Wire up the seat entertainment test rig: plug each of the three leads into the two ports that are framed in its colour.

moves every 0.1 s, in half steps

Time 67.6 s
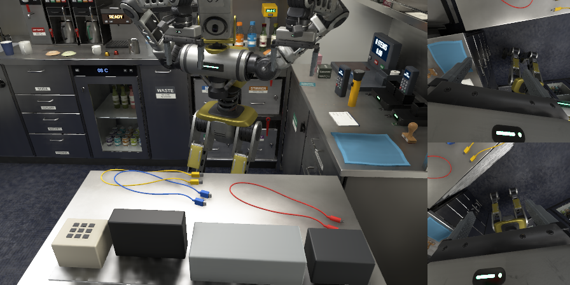C530 R474584519500600500409500542110e427542572 L560583497500600500409500542110e604549551

hold
B502500504
B508500514
B515500528
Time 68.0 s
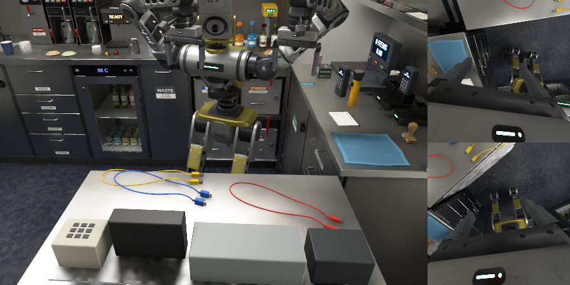C530 R476584517500600500408500540110e427542570 L562583497500600500408500539110e604549551

L500502497 B522501542
L502502499 B529502554
R503500498 B534502563
L502500499 B537502569
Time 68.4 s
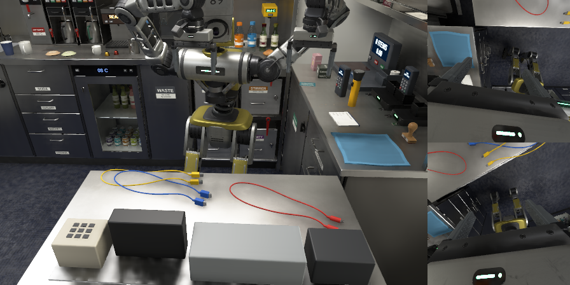C530 R486584500500600500403500524110e429542547 L574583495500600500403500523110e606549556

B539502573
B540503575
B539503573
B536502568
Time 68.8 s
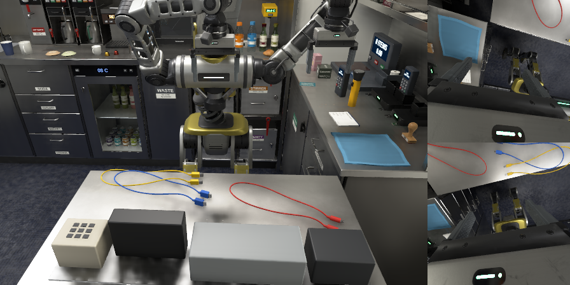C530 R502584481500600500400500502110e437542514 L590583496500600500400500502110e607549563

B532502560
B526502550
B520501538
B513500525
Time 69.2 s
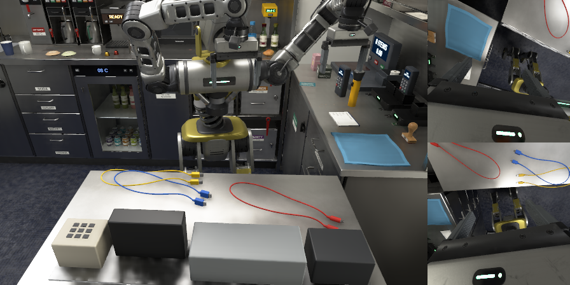C530 R515584472500600500401500488110e446542493 L600583499500600500401500488110e608549567

R497500502 L497500500 B506500511
R496500501
hold
hold
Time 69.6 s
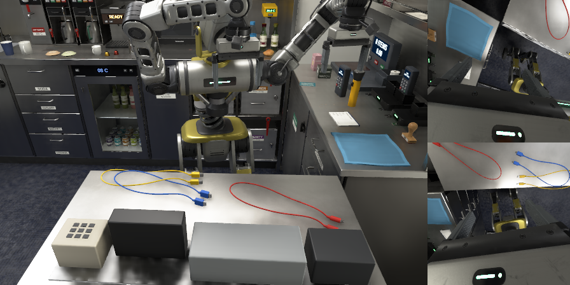C530 R515584472500600500401500487110e447542491 L600583499500600500401500487110e608549568

R500500500
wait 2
R500500500 Le508508497
Le524522489
Le537534482
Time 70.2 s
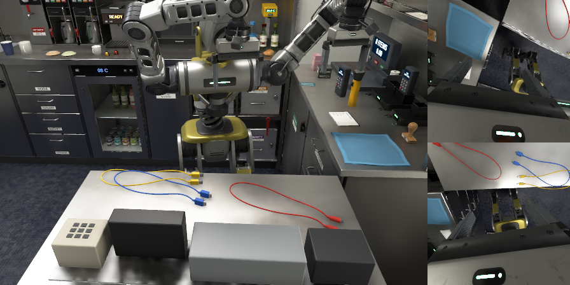C530 R515584472500600500401500487110e447542491 L600583499500600500401500487110e610551567

Le539536478
Le536536475
Le533536475
R494506495499500498460 L497506502502498503460e525530481
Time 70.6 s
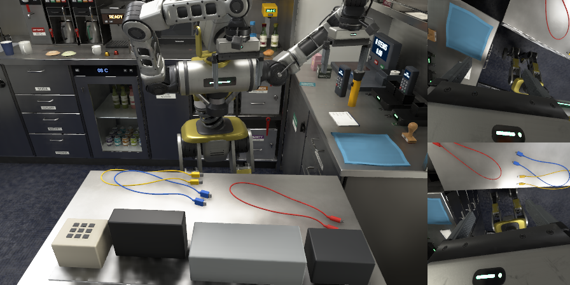C530 R515584472500600500401500487110e447542491 L600583499500600500401500487110e618559562

R478518487495498496460 L491520504504492509460e514520495
R456532476491494492460 L480538507508486517460
R434548462485492487467 L468558511512478529460
R420562451481492482500 L458576514515470536460
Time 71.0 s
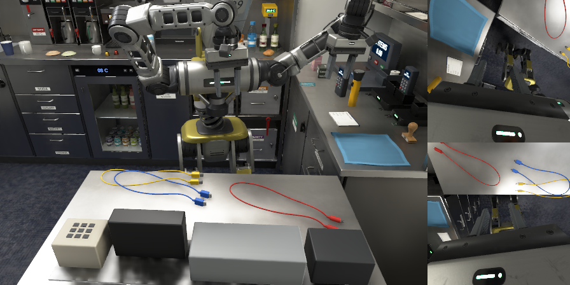C530 R507591466506600493402505483037e434545489 L596591501487599505404489476038e622565561

R413568448480492480500e375544505 L447590513513466540489
R415566451480492480500e384550513 L439588506509468538500
R426554459482492483500 L440574498505474529500e527590492
R437548463485494487500 L447562490503478520500e514564492
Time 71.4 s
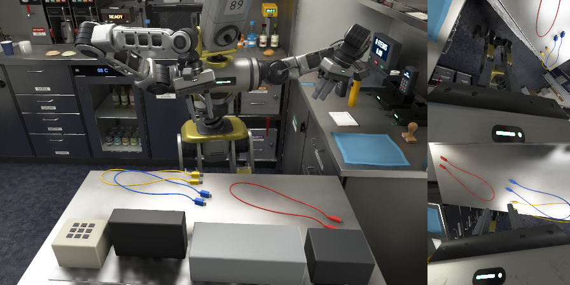C530 R489604456521596480404516476037e410556491 L584609502460592505418467454027e630586561

R437548463488496487500 L443558485501480517500
R424558457485496484500 L429564476498478514500
R418562452484496482500 L421566469500476510500
R428554459485496484500 L430554468502480506500
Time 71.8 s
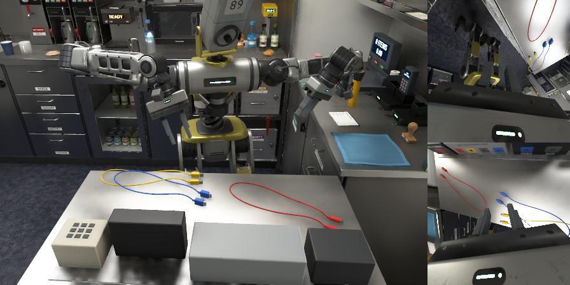C530 R474616447534589470408525470037e392572496 L569623497451587498430459442027e632599556

R446542466489498486500 L446540468500482503500
R453536471492498489500 L451532472498484501500
R443540468490498487500 L440536468499484498500
R433552461488498484500 L422544454501482494500e470558397
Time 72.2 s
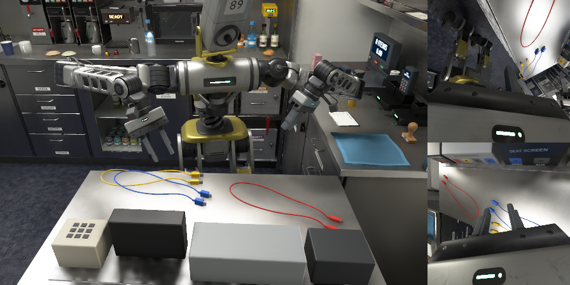C530 R462625440543583465411532466037e382585504 L557631490450586492438458433027e630617540

R434552460488498484500 L409546443502480493500
R450538470490500487500 L406544439503478490500
R472520483495500494500 L409542436505478486500
L410538435505480484500
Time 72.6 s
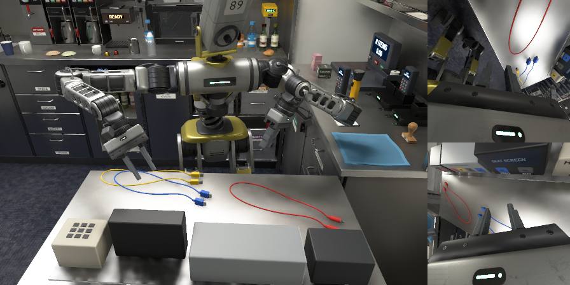C530 R451634433551576460415537463037e377594511 L537641477459590487446465424027e616628512

L411536432507482482500
L409534431508482481500
R498500501 L411530429508484481500e400472415
R498500501499500498500 L413528428510486480500e396462426
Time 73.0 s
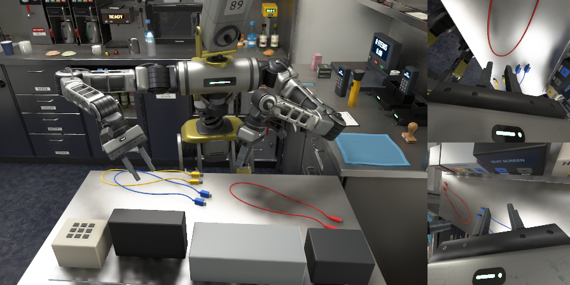C530 R451634433551576460415537463037e377594511 L518648463473596489452476416027e594626490

L414526427510486477500e384466437
L413526428510486477500e373470449
L417524430511488479500
L423522433511490482500
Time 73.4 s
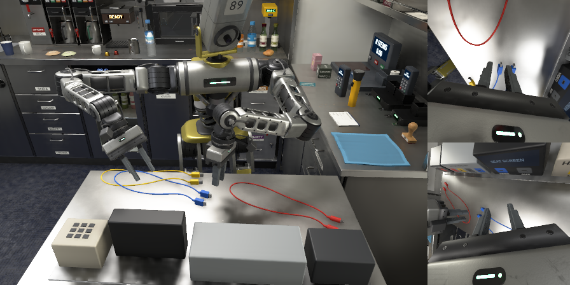C530 R451634433551576459415538463037e377595511 L499653447491599495457491410027e567619479

L439518446509492486500
L457514463507494490500
L476508478505498494500
hold
